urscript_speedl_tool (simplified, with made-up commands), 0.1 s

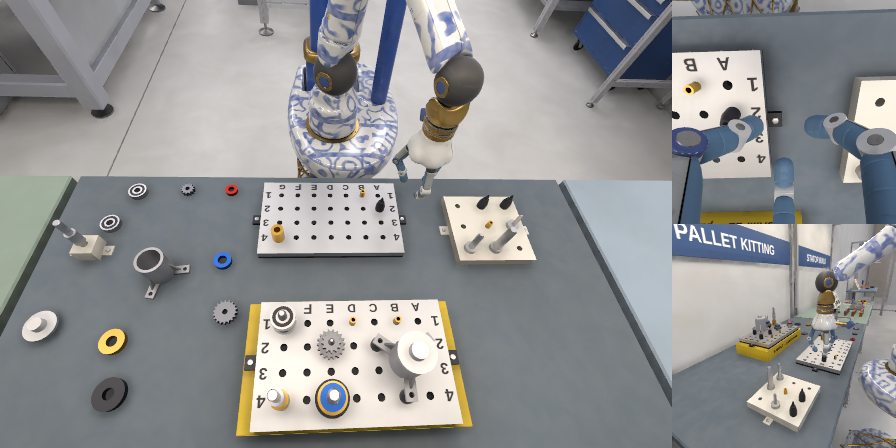R 210 552 461, 0 100 1, 87 0 -50, 40, tips 0 -28 146, 24 14 146, -24 14 146. Base. Camera 1525, 4 85 53, 100 -5 0

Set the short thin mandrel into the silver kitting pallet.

speedl(in_tool([0.069, 0.221, -0.002, 0.08, -0.03, -0.08]), a=5)
rq_move(183)
set_thumb([0.000, 0.000, 0.000])
set_index([0.000, 0.000, 0.000])
set_middle([0.000, 0.000, 0.000])
set_base([0.000, 0.000, 0.00])
